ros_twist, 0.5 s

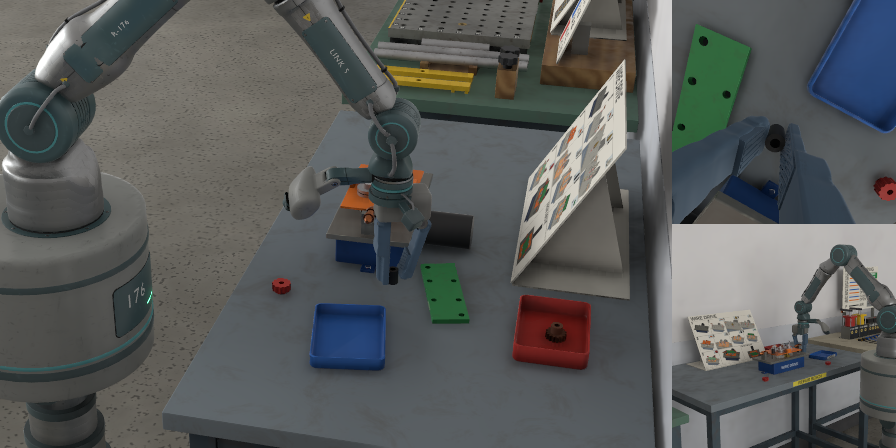R 569 63 52, 0 0 -100, -92 -39 0, 16. Base. Camera 867 -1450 941, -22 86 -46, 97 25 2

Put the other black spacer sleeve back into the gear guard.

twist: {linear: {x: -0.004, y: 0.013, z: 0.027}, angular: {x: 0.01, y: 0.00, z: -0.06}}
gripper: {position: 0.000}
cmd_vel: {linear: {x: 0.000, y: 0.000}, angular: {z: 0.000}}
